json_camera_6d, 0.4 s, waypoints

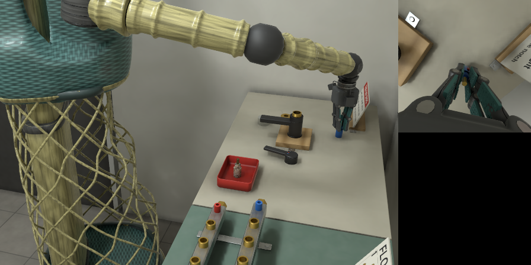R 523 -30 1735, 1 88 47, 99 -7 12, 14. Base. Camera 842, 0 -88 -47
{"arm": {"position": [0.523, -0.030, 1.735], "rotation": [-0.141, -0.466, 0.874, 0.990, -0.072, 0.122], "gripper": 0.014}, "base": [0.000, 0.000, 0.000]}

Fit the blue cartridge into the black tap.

{"arm": {"position": [0.478, -0.092, 1.695], "rotation": [-0.490, -0.410, 0.769, 0.871, -0.232, 0.432], "gripper": 0.000}, "base": [0.000, 0.000, 0.000]}
